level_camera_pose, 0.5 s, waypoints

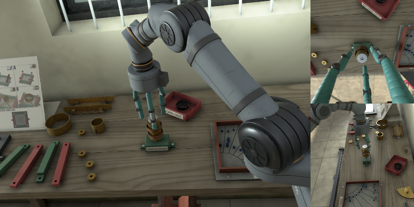R -98 667 802, 0 100 0, 81 0 59, 70. Camera 1626, -8 60 79, 99 13 0
R476667451500600500581500559070

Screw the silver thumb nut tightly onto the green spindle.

R479649446500600500581500559070
